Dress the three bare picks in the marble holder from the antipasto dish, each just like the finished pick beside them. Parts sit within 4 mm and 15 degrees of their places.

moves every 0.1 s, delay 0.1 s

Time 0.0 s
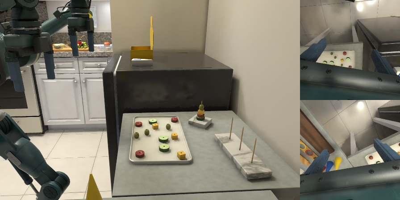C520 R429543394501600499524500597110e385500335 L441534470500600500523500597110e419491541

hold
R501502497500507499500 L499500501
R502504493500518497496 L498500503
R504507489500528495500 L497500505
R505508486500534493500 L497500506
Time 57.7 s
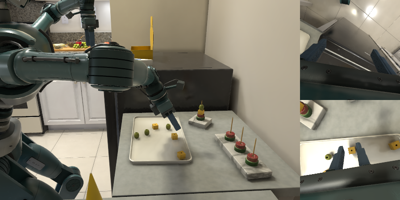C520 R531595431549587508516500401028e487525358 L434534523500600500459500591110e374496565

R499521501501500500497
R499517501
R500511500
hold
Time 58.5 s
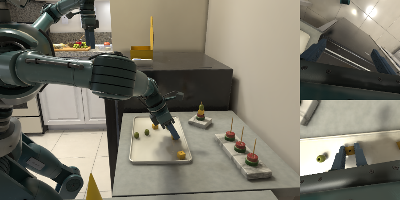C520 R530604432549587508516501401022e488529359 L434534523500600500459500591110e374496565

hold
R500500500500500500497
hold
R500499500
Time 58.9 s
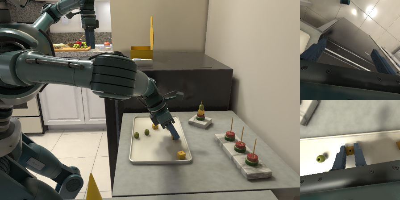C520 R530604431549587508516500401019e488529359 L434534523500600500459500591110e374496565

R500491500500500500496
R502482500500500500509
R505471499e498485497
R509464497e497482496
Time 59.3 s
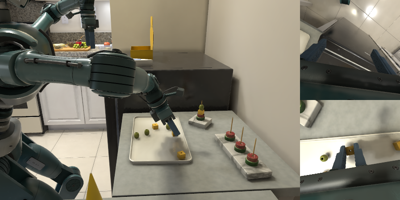C520 R531599431549587508516500401019e487528359 L434534523500600500459500591110e374496565

R517460494e496482495
R525461490500501500500
R533465487
R539472485
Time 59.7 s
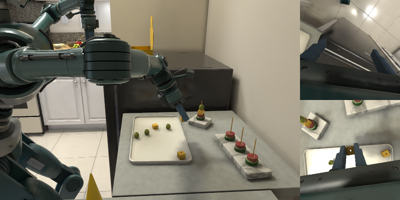C520 R539582428549587508515500401020e486521356 L434534523500600500459500591110e374497565

R544481484500501499500
R546488486
R544494489
R539498494
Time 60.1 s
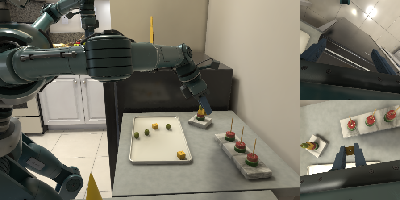C520 R558575422549587507514500401020e486519358 L434534523500600500459500591110e374496565

R530501498
R522501500500501500500
R511501500
hold
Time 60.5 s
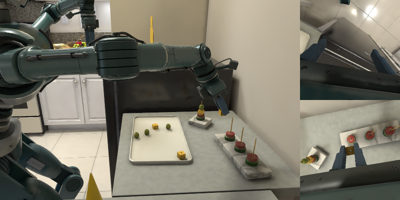C520 R569575422549587507513500401020e489521365 L434534523500600500459500591110e374496565

R500500500500500499500
hold
hold
R509500501
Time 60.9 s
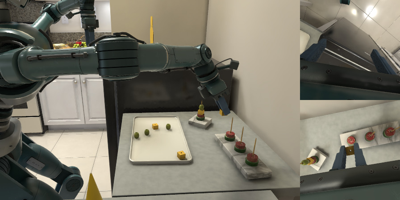C520 R570575422550586507513500401020e490521366 L434534523500600500459500591110e374496565

R518500502
R521502503
R517503502
R511502501
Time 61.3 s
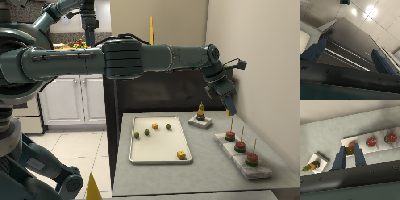C520 R576575423549587507513500401020e491522371 L434534523500600500459500591110e374496565

R505504500
R502508500
R500513500
R500520501e501506502
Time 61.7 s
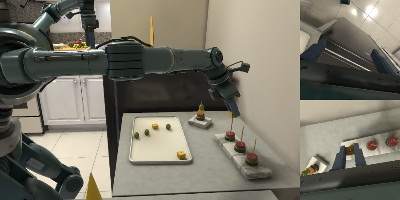C520 R579578423550587507513500401020e492524374 L434534523500600500459500591110e374496565

R500527500e501507503
R500528500e501509503
R499525500
R499519500
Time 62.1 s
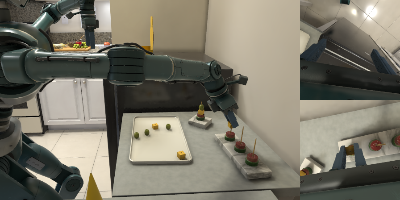C520 R578588423550587507513500401020e492527375 L434534523500600500459500591110e374496565

R500513499500500500512
hold
R500501500
hold
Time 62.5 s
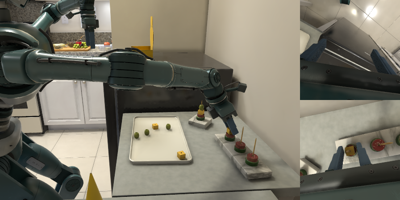C520 R579593423550587507513500401032e493530375 L434534523500600500459500591110e374496565

hold
hold
R491496499
R481492498
R471489498
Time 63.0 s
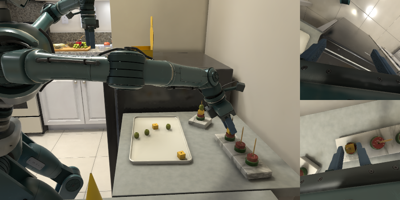C520 R576592423550587507513500401032e492529374 L434535523500600500459500591110e374496565

R462488501500499501500
R455489508500497501500
R451491515500496500500
R450495522500496500500
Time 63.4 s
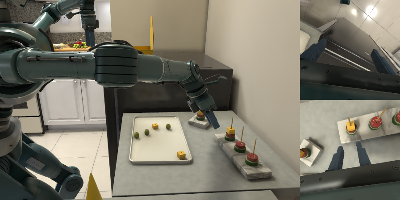C520 R559587424549587508516500401032e489524363 L434534523500600500459500591110e374496565

R451499526500496501500
R452502530500495501500e501494504
R453503531500494501500
R453505531499495501500
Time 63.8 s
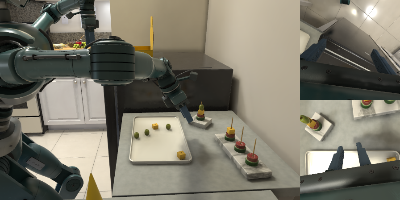C520 R539587435549586512522500403032e487522360 L434535523500600500459500591110e374496565

R455507531500495500500
R458509529500496500500
R464510525500497501500
R472510520500498501500
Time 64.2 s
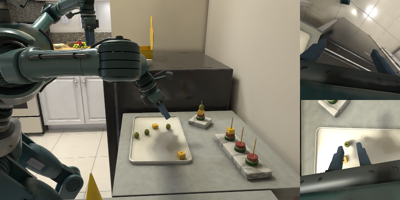C520 R520590447548586514528500404032e490522366 L434534523500600500459500591110e374496565

R480509515500498500500
R489506507
R496502502e501498503
hold
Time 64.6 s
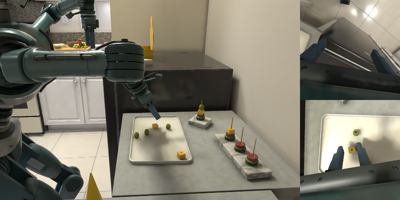C520 R513593452548586515530500405032e492524372 L434534523500600500459500591110e374496565

hold
R500501500
hold
R501504500500500500497
R501512500500500500496
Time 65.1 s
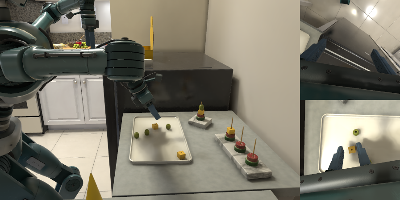C520 R513593452548587515531500405032e492524373 L434535523500600500459500591110e374496565

R501519500
R501521500500499500497
R500519500
R499514500
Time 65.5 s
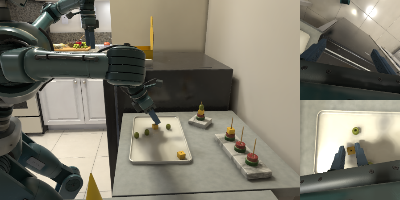C520 R513600452547587515531500405025e492527373 L434534523500600500459500591110e374496565

R500508500
R500503500
hold
R500500500500500500497
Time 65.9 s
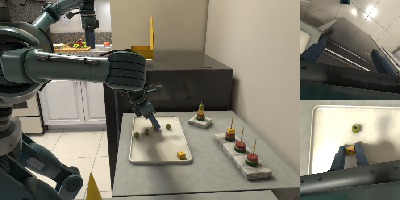C520 R513604452547587515531500405025e492530374 L434534523500600500459500591110e374496565

hold
hold
R500500500500500500497
hold
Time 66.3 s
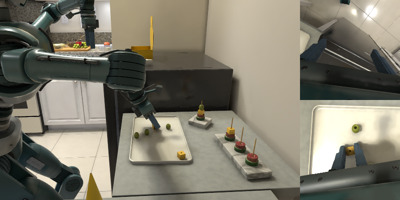C520 R513604452547587515531500405022e492530374 L434534523500600500459500591110e374496565

hold
R500498500
R500491499
R502482498e499488496 Le500500499
R506473494500501500500e497483491
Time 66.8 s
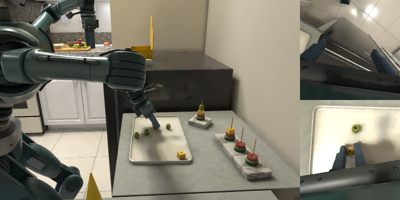C520 R513602452547587516531500405020e492529374 L434534523500600500459500591110e374496565

R512468490e495482484
R519466482500502500500e492482477
R526467475500503500500
R530473470500503500500
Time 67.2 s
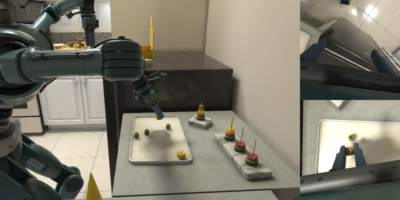C520 R518589448548587515530500405020e490522368 L434534523500600500459500591110e374496565

R532478468500503500500
R534483466500504500500
R534487466500504500500
R535489465500504500500e491497484
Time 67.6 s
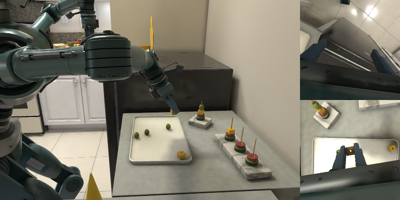C520 R531580434548587513525500403020e486519356 L434534523500600500459500591110e374496565

R536490464500504500500
R536493465500504499500
R537495465500504499500
R538496467500504500500
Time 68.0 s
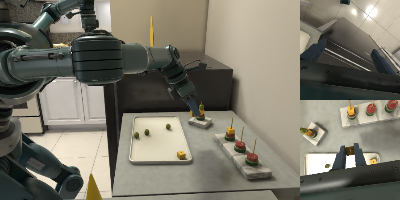C520 R547576420549587510519500402020e482519350 L434534523500600500459500591110e374496565

R538497469499503500500
R537499475499503500500
R534500482
R528501490500501499500
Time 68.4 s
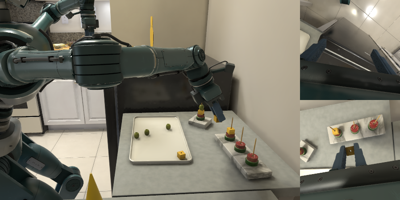C520 R563574407549587507515500401020e483521351 L434534523500600500459500591110e374496565

R521500496500501499500e506498512
R511500499
hold
hold
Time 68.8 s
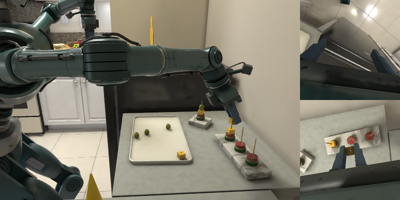C520 R572574404549587507513500401020e486520356 L434534523500600500459500591110e374496565

hold
hold
R509500501
R518501502
R520502504
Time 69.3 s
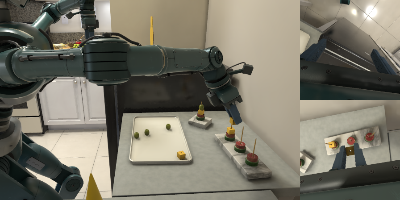C520 R573574404549587506513500401020e486521357 L434534523500600500459500591110e374496565

R516502503
R510503501
R505505500
R502508501
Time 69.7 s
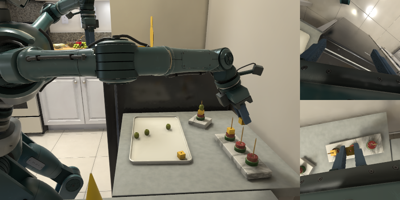C520 R580576405549587506513500401020e489522364 L434534523500600500459500591110e374496565

R501513500
R500521500
R500527500
R500528500
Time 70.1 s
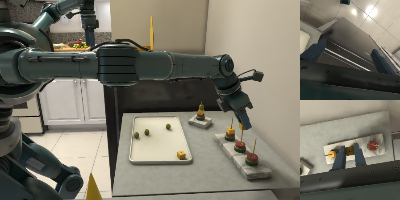C520 R581581405549587506513500401020e490525365 L434534523500600500459500591110e374496565

R500525500
R500519499
R500512500500500500512
R500505500
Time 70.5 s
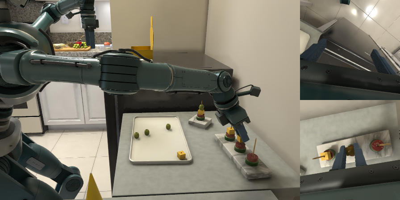C520 R581592406549587506513500401020e490529366 L434534523500600500459500591110e374496565

hold
hold
hold
hold
R491497499
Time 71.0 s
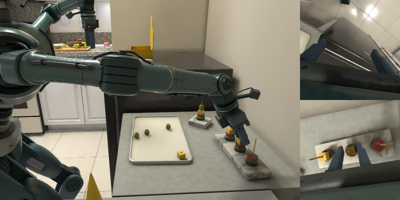C520 R581593406549587506513500401032e490530366 L434534523500600500459500591110e374496565

R482493498
R471488496500499500500
R463486496500498500500
R456488496501495500500e478488462
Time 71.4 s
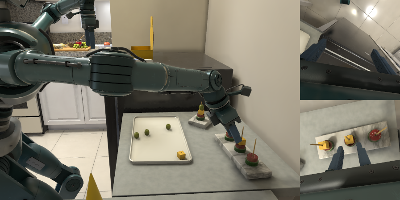C520 R572589404549587507514500401032e487527359 L434534523500600500459500591110e374496565

R450492496500492500500
R447497497500489501500
R447502497500488501500
R451508498500489501500
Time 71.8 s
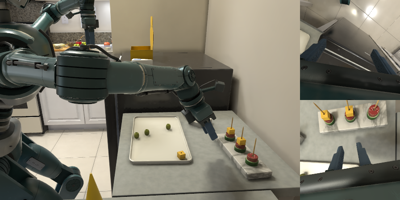C520 R551587403549586513527500404032e477524342 L434534523500600500459500591110e374496565

R457512498500491500500
R467514499500494500500
R477513499500496501500
R489508500
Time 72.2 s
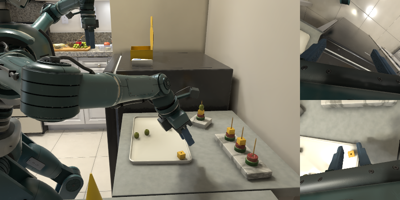C520 R535591402547586519537500407032e468527332 L434534523500600500459500591110e374496565

hold
hold
hold
R499508500500500500497
R499515501500500500496
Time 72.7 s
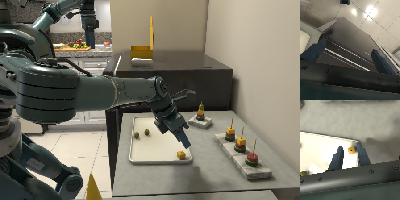C520 R533593402546587519538500408032e467528331 L434534523500600500459500591110e374496565

R499519500
R500519500500500500497
R500515500
R499510501e503499501
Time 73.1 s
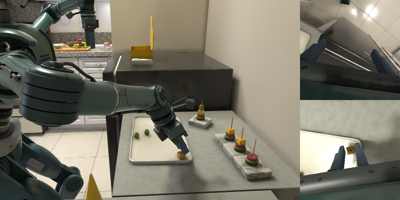C520 R532600402546587519538500408025e468529332 L434534523500600500459500591110e374496565

Re501498501
R500501500
hold
R500500500500500500497
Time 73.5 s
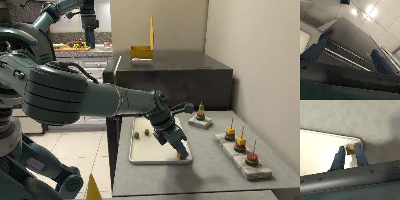C520 R532603402546587519538500408025e469529333 L434534523500600500459500591110e374496565

R500500500500500500496
hold
R500500500500500500497
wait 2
R500499500
R501491499
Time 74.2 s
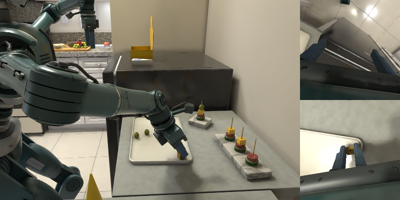C520 R532603402546587519538500408019e469529333 L434534523500600500459500591110e374496565

R502480499
R506469498500501500500
R510463496500502500500
R520460491500505500500
